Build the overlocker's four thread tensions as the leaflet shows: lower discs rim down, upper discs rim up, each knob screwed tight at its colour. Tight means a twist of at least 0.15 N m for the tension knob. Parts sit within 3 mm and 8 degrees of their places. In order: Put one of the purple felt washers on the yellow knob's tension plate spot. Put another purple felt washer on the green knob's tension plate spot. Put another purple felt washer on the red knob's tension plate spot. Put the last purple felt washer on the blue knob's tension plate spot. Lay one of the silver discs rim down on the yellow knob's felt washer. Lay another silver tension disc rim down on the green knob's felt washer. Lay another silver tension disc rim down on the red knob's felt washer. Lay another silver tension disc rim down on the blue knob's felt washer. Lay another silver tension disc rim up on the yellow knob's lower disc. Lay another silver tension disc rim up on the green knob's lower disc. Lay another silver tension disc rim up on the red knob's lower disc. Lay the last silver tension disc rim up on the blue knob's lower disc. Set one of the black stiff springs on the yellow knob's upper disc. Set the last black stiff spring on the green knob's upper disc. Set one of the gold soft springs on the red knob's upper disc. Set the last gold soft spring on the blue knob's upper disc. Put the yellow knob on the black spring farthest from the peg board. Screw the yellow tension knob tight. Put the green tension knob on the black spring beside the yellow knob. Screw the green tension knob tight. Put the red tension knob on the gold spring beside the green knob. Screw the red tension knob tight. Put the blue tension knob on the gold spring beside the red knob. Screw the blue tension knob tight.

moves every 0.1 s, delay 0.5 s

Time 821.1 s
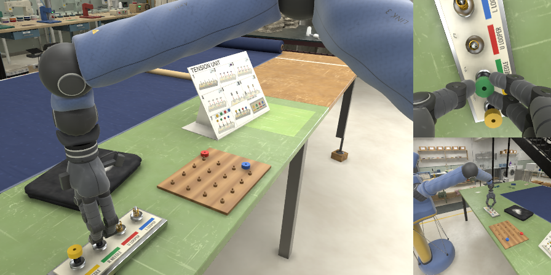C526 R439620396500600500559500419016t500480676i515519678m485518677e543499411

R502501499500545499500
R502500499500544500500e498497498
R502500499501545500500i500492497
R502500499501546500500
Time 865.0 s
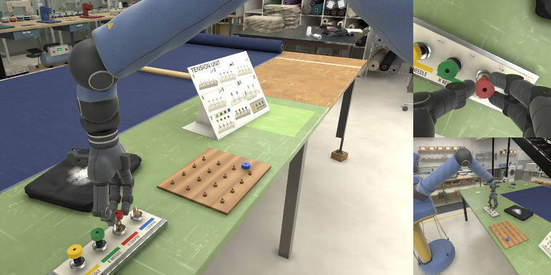C526 R447619407500600500515500599017t500480676i515519678m485520678e544477400

R501500499
R500500499
R500500499
R500501499
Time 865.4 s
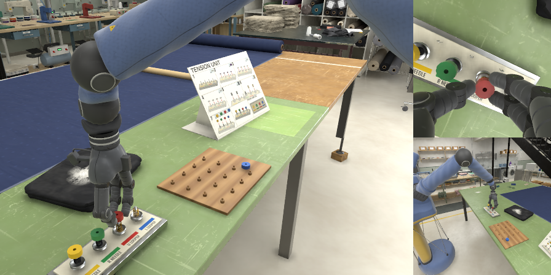C526 R447619407500600500515500599017t500480676i515519678m485520678e544477400

hold
R500502499
hold
R500498499
hold
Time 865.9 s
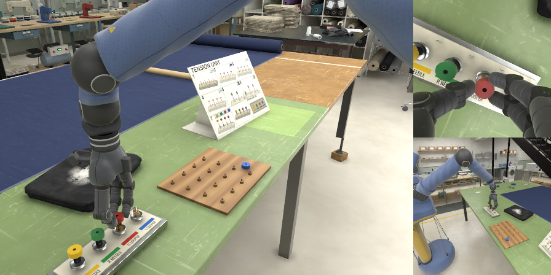C526 R447620407500600500516500599017t500480676i515518678m485520678e544478400

hold
hold
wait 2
R500499499500513500500
R500499499500528500500
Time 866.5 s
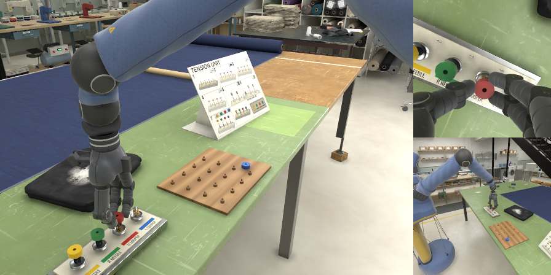C526 R447620407500600500516500599017t500480676i515518678m485520678e544478400

R499499500500541500500m500491497
R499499500500548500500e504520513
R499499500500551500500
R500499500500551500500
R500499500500551500500e503519511
R501499500501550500500
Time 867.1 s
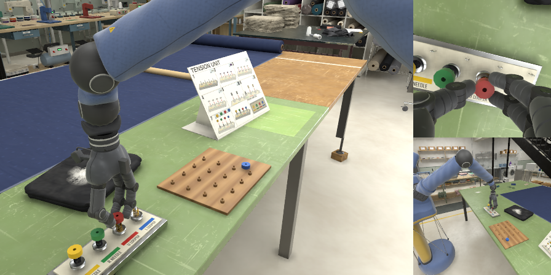C526 R447620407500600500542500591017t500480676i515518678m485520678e544479401

R501500500501550500500
R501500500500550500500e503518510
R502499500500550500500
R502500500500550500500
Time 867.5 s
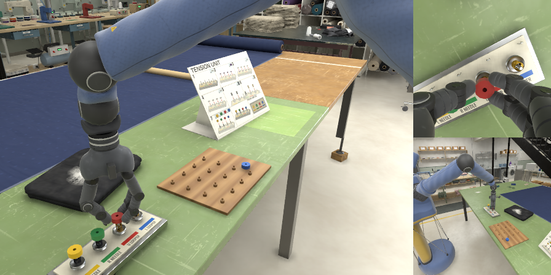C526 R446620408500600500592500538017t500480676i515518678m485520678e547485406

R502500500500550500500e503517508
R502500499500550500500
R503500499501551500500e502516507
R503500499501550500500
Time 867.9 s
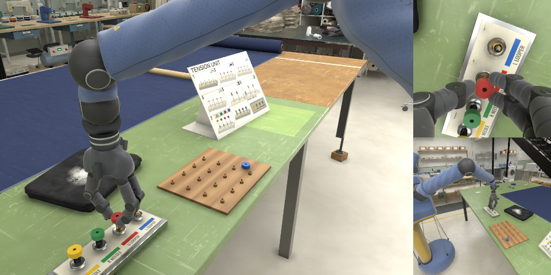C526 R447620409500600500594500466017t500480676i515518678m485520678e549492410

R502500498500550500500
R503500498500549500500e501515506
R502500498500549499500
R502500498500548500500
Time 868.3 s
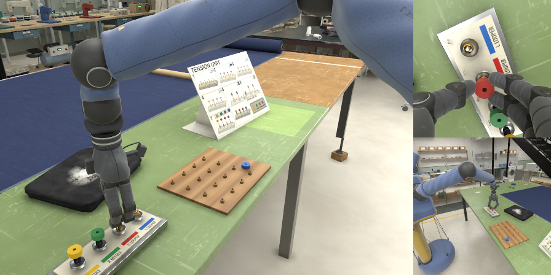C526 R447620409500600500546500411017t500480676i515518678m485520678e551497413

R502500497500547500500e500512504
R502500497500547500500
R501500498500546499500e497503500
R501500497500545500500
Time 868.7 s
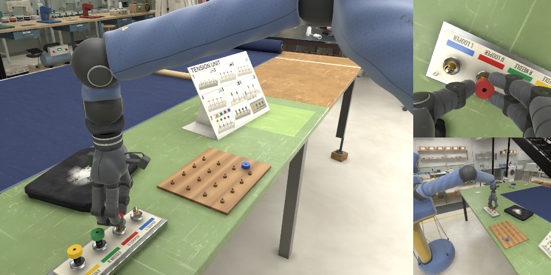C526 R448620409499600500474500403017t500480676i515518678m485520678e553502415

R501500497500546500500
R501500497500547500500
R500500497500548499500e496502500
R500499497500546499500e494495497
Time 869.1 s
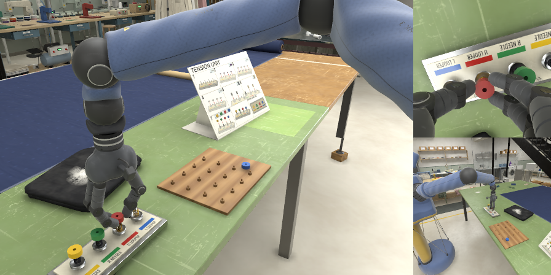C526 R448620409499600500418499443017t500480676i515518678m485520678e554506417

R499499497500544500500
R499500497500540500500e496493496
R500499498500535500500e493482491
R500499498500522500500e493484492
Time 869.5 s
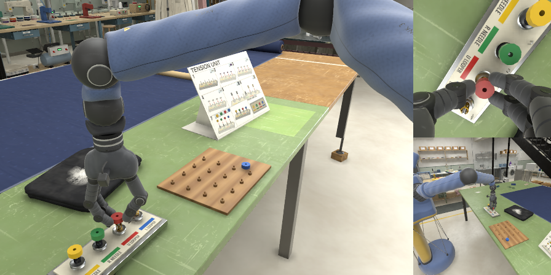C526 R448620408499600500400499508017t500480676i515518678m485520678e554506417

R500499498500509500500
hold
hold
Rt500506498i500497500m500493498
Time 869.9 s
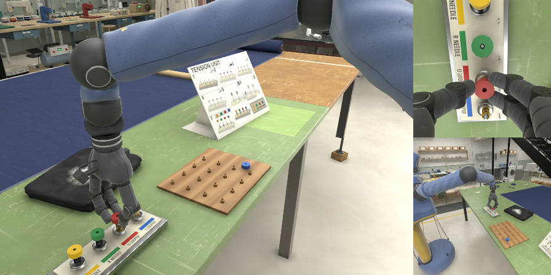C526 R448620407500600500424500565017t500480676i515518677m485520678e553504416

R500497499t500503499i500499500m500497499
R500495500t500499500i500501500m500501500
R501493500500496500500t500498500i500502500m500502500
R501492500500479500500t500498500i500504500m500503500
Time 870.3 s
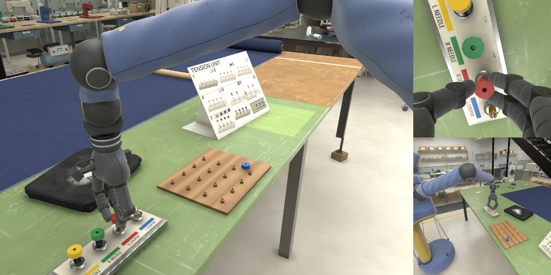C526 R448620407500600500434500576017t500480676i515518678m485520678e552499414

R501494500500461500500t500497500i500504500m500504500
R501496500500452500500i500504500e494485492
R502498500500450500500t500497500i500503500e495485492
R501498499500450501500i500502500
R501499500500450501500i500502500m500501500
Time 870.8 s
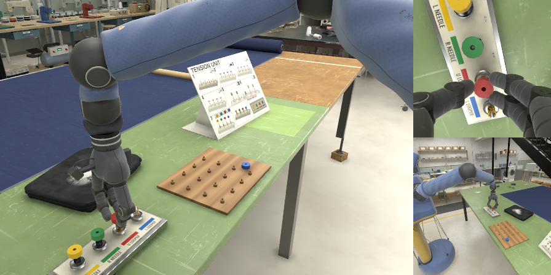C526 R448620408500600500433500574020t500477677i515519678m485521678e552498414

R501498500500451500500t500499500
R501498499501450500500
R500497499501450500500
R500498500500451500500
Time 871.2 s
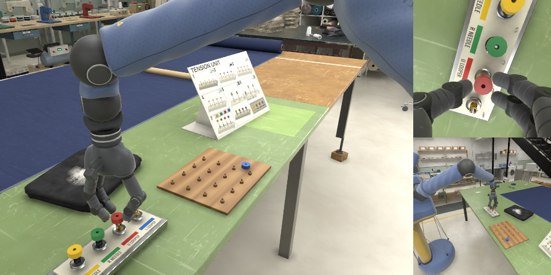C526 R448618408500600500402500518027t500475677i515524678m485525678e551492411

R500498500500450500500
R500498499500450500500
R500498499500448500500e492490491
R500499499500448501500
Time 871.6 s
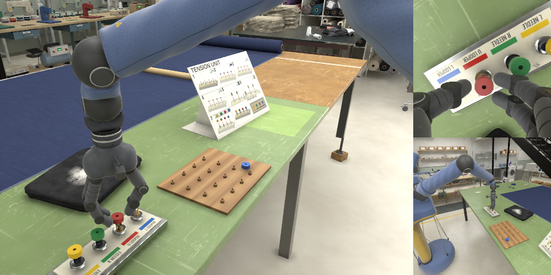C526 R448618408500600500415500447030t500473677i515526678m485525678e549485407

R500498499500447501500
R500498498500448500500
R499498498500449500500
R499498498500448500500
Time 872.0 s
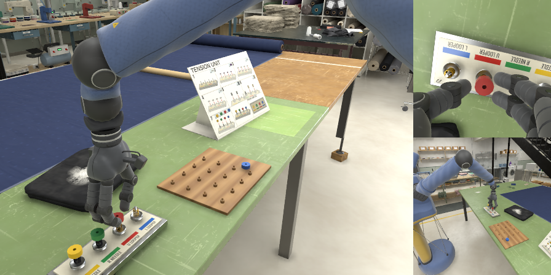C526 R448618409500600500474500404030t500473677i515526678m485525678e546479402

R500498498500448500500
R501498498500450501500
R501498498500452501500e491494490
R500498498500452501500e494500496
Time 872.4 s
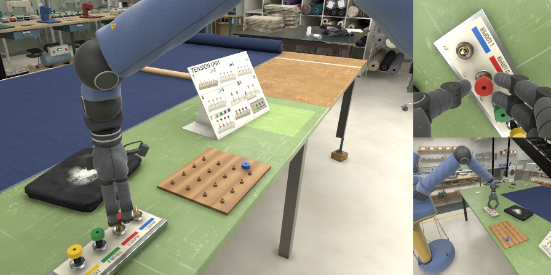C526 R447618409500600500549500413030t500473677i515526678m485525678e543473396

R500498498500452500500e496503501
R501498499500452500500e497504503
R500498498500453500500e498504502
R500498498500452501500e498504502
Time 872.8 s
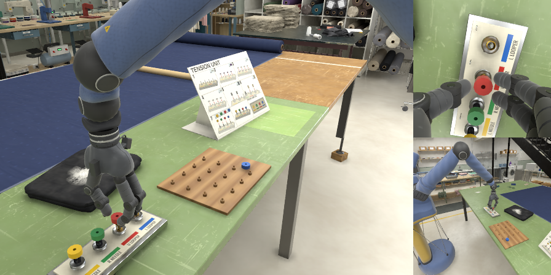C526 R447619408500600500596500470030t500473677i515526678m485525678e538466389

R501498498500452501500e498503502
R502498498500452500500e498503502
R502499498500452500500t500501500i500499500m500499500e498505502
R501499499500451500500t500504499i500497499m500497499e498505502
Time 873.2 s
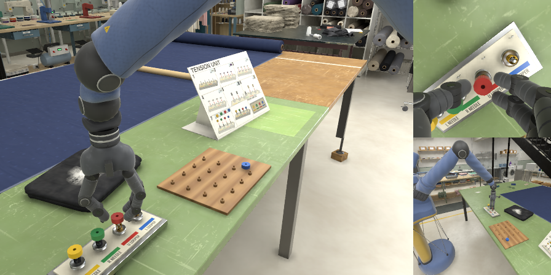C526 R447618408500600500591500540030t500473677i515526678m485525678e537465388

R501499499500459500500t500505500i500495500m500495500e498505503
R501500498500478500500t500505500i500495500m500495500e499508507
R501502498500493500500t500504500m500496500e501511510
Rt500501500i500499500m500499500e501512510
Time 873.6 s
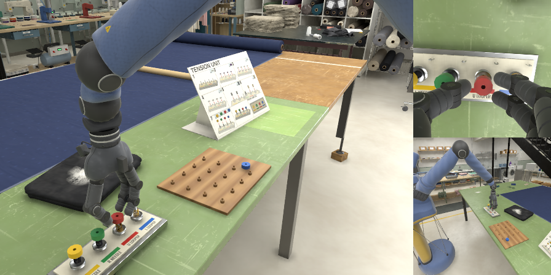C526 R447618408500600500543500590030t500473677i515526678m485525678e537464388

R501501499500508500500t500503499i500498499m500498499e503513512
R500500499501528500500t500506498i500496499m500496499
R500500499501544500500t500508497i500495498m500495498
R499499499500551500500t500507498i500496499e507522518
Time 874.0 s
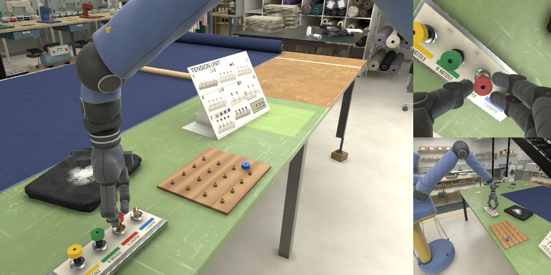C526 R447619408500600500489500599022t500477676i515522678m485522678e538465388

R499499500500552500500t500507498
R500499500500553500500
R500499500500552500500t500508498i500495499m500495499
R500499500500551500500e504521515
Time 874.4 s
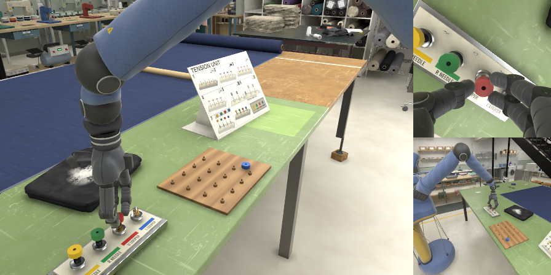C526 R447620408500600500505500600019t500479676i515520677m485520678e540469393

R501499500500551499500
R501500500500550499500
R502500500501550500500e503519511
R502500499501550500500
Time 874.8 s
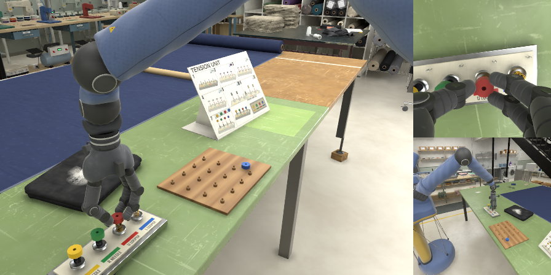C526 R447620408500600500574501568017t500480676i515519677m485519677e544476399

R502500499500548500500
R502499499500546499500
R502499499500543499500t500506498i500497499m500496499
R502500499500545500500
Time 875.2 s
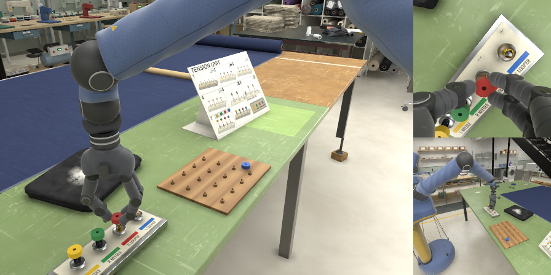C526 R447620408500600499600500499017t500480676i515519678m485519678e547483405

R503500499500548500500t500505498
R502500499500549500500
R502499498500550500500m500496499
R502499498500550500500
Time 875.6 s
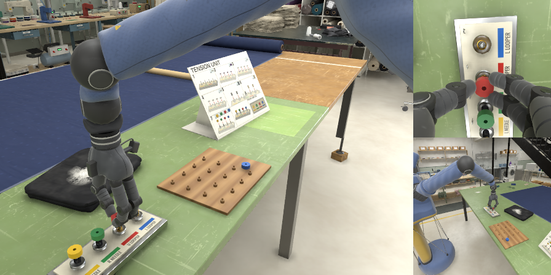C526 R447620409500600500575500434017t500480677i515519678m485519678e549489408

R502499498500550499500t500506497i500496498m500495498e500516507
R502499498500550499500i500495498
R501500498500550500500t500507497
R501499497500550500500m500494498
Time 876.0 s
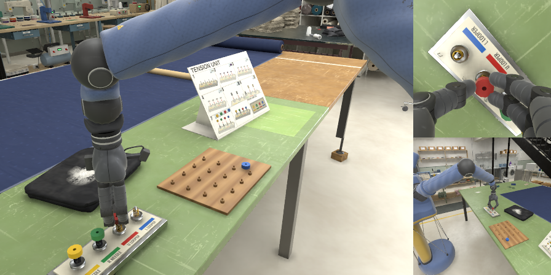C526 R447620409499600500515500401017t500480676i515519678m485519678e551493411

R501498497500550500500t500507498e500514505
R500499498500549500500
R500499498500548500500
R500499498500548500500e498513504
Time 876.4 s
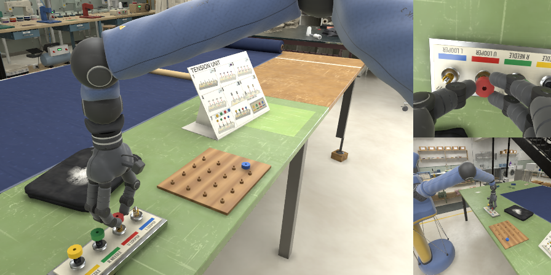C526 R448620409500600500443500418017t500480676i515519677m485519678e552498414

R499499498500548500500
R499499498500547500500
R499499498500546500500
R499499498500545500500
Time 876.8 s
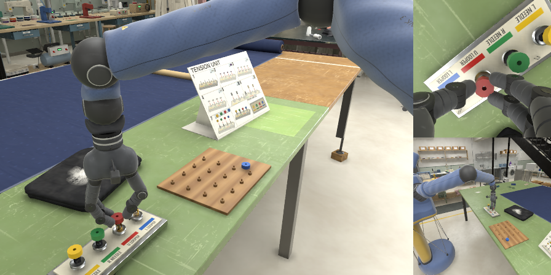C526 R448620408500600500403500477017t500480676i515519677m485519677e553503416

R499499499500534500500
R500499499501516500500
R500499499501504500500
hold
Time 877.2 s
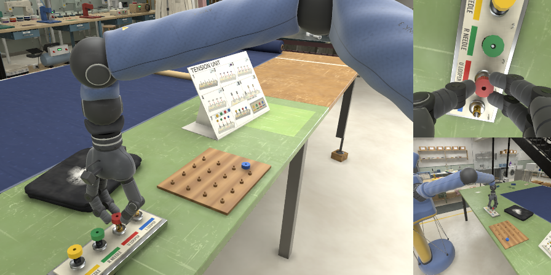C526 R448620408500600500411500546017t500480676i515519677m485519677e553506417

hold
R500498499t500504499i500498500m500498500e499498499
R500497499t500501500i500499500m500499500e498493497
R500496499t500498500i500502500m500501500e498490496
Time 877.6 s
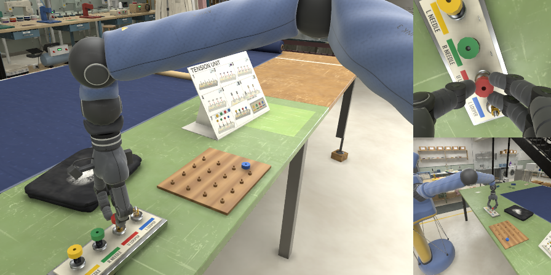C526 R448620408500600500443500582017t500480676i515519677m485519677e553507417

R500495499500496500500t500497500i500503500m500503500e498490496
R500494499500479500500t500496500i500504500m500504500e498490496
R502495499500461500500m500504500e498493497
R502497499500453500500i500503500e500500500
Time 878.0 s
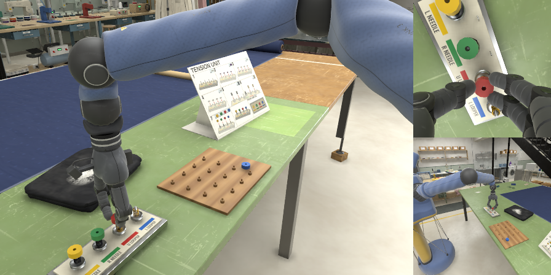C526 R448620408500600500443500582017t500479676i515519677m485519678e553507417

R502498500500454500500t500498500m500502500
R501499500500455500500i500502500m500502500
R500498500500453500500e497494497
R501498499500451500500
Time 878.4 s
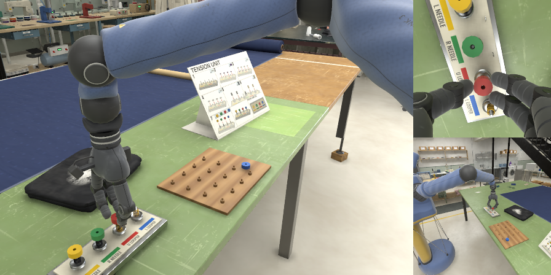C526 R448619408500600500428500569024t500476677i515522678m485522678e552502415

R501498499500450500500
R501498499500449500500i500501500
R500498500500450500500e496493496
R500498500500450500500
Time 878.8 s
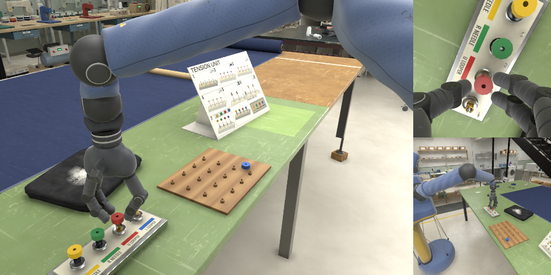C526 R448619408500600500400500507029t500473677i515524678m485525678e553499414

R500499499500451500500
R500498499500450500500
R500497499500450501500e495491494
R500498498500449501500
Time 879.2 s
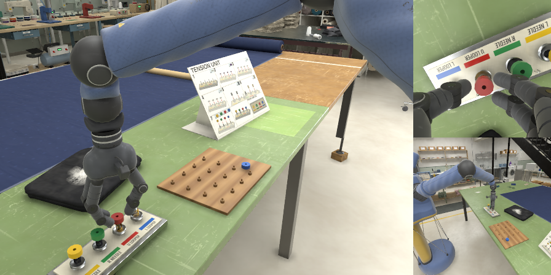C526 R448619409500600500422500437030t500473677i515525678m485525678e552495412

R500499499500450500500
R499498499500450500500
R499498498500450500500e492490491
R500498498500450501500
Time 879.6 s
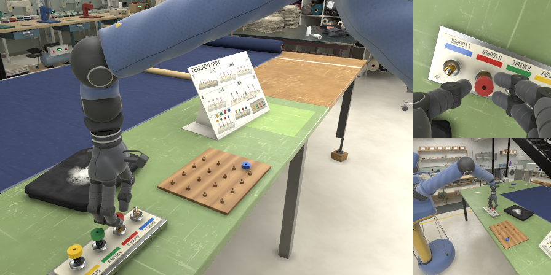C526 R448619409500600500484500401030t500473677i515526678m485525678e550489409

R500498498500450501500
R500498498500448500500
R500498497500447500500e489488488
R499497498500448501500
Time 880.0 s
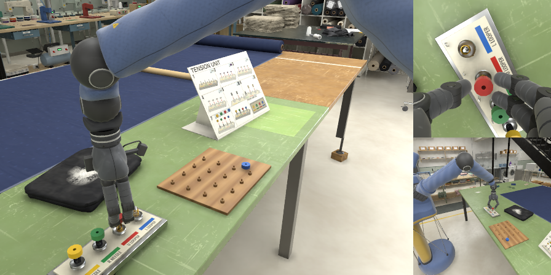C526 R447619409500600500556500417030t500473677i515526678m485525678e547483405

R500498498500448501500
R501498498500448500500
R501498497500447500500
R501497498500449501500e489489487
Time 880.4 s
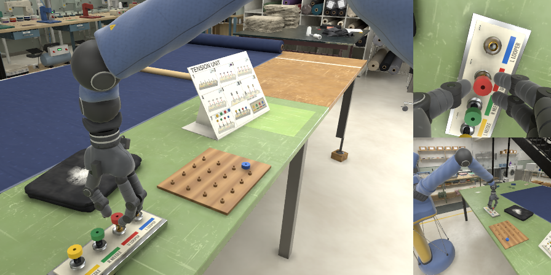C526 R447619408500600500598500478030t500473677i515526678m485525678e544477400

R502498498500450501500
R502498499500452501500e493496493
R501499499500453500500t500503499i500498500m500498500e496502500
R501499499500454500500t500505500i500496500m500496500e498505503
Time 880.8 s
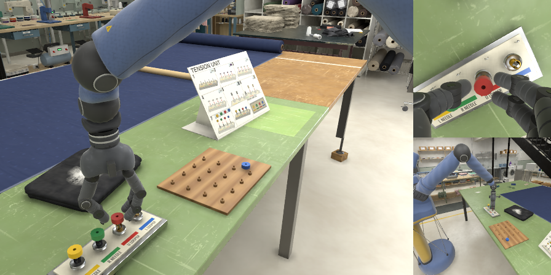C526 R447619408500600500585500552030t500473677i515526678m485525678e540470393

R501500499500469500500e499507505
R501501499500487500500t500504500i500496500m500496500e501510508
R501501498t500499500i500496500m500496500e501512510
R501501498500501500500t500502499i500499500m500499500e502512511
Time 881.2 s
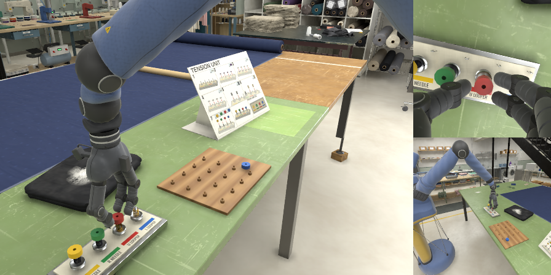C526 R447619408500600500528500596030t500473677i515526678m485525678e537464387

R500501499500517500500t500505498i500498499m500497499e503515513
R499500499500538500500i500499499m500499499
R500499499501550500500t500504499i500500499
R500498500501552500500m500498499e506520517
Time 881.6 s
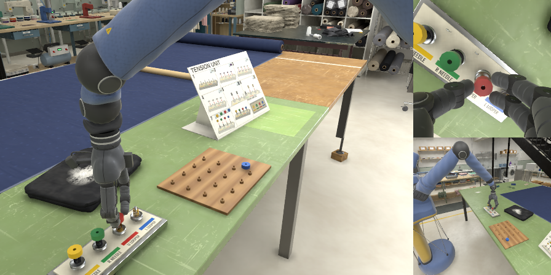C526 R447619408500600500491500600021t500478677i515521678m485521678e538466389

R500499500500551500500t500505499i500499500
R500499500500553500500i500497499m500497499
R500499500500553500500t500507498m500496499
R500499499500551500500i500497499e504521514
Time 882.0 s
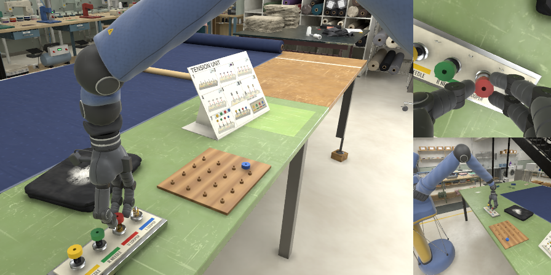C526 R447620408500600500527501596019t500479676i515520677m485520677e540471394

R501499499500550500500t500507498i500496500m500495499
R501499500500550499500
R502499500500550499500i500496499e502518511
R502499499500550500500t500508498i500495499m500495499
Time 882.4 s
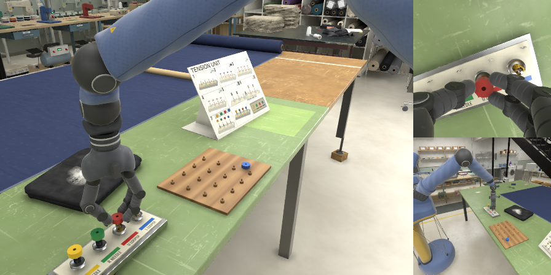C526 R447620408499600500587501550018t500479676i515520677m485520677e544477400

R502499499501546500500
R502499499500545499500e499509504
R502499499500545499500
R502499499500547500500
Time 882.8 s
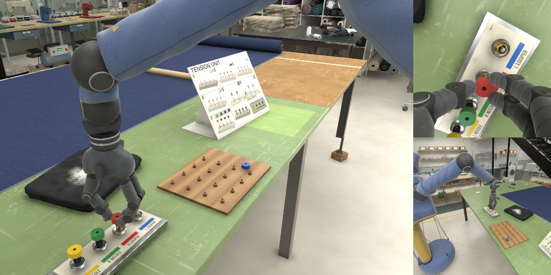C526 R447620408500600500597500477017t500480676i515519677m485519677e547484405

R503499499500549500500t500507497i500496498
R503499498500549500500t500506498m500496499e502517508
R502499498500550500500i500497499
R502499498500550500500i500496499
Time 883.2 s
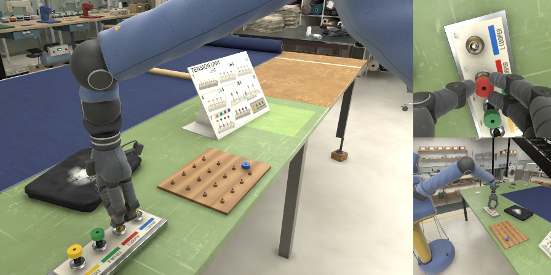C526 R447620409500600500561500420017t500480676i515519678m485519678e549489409

R502499498500550499500t500507497m500495498e500515506
R501499497500550499500i500495498
R501499497500550500500t500508497i500494498m500494498
R501499497500551500500
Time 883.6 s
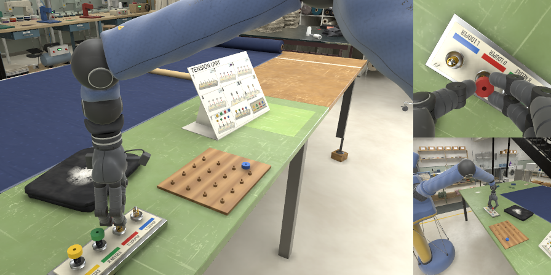C526 R448620409499600500493500400017t500480676i515519677m485519678e551494412

R501499498500550500500e500513505
R500499498500548500500
R500498498500548500500e499514505
R500499498500548500500
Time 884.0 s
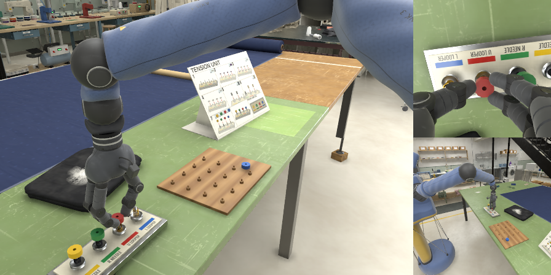C526 R448620409500600500427500431017t500480676i515519677m485519678e552499414

R499499498500548500500
R499499498500547500500e498511503
R499499498500545500500e497506501
R499499499500541500500
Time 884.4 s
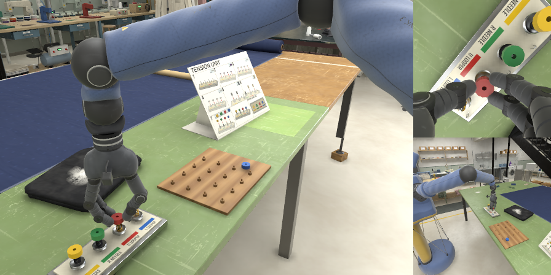C526 R448620408500600500400500498016t500480676i515519677m485519678e553503416

R499498499501526500500
hold
R500499499500501500500
hold
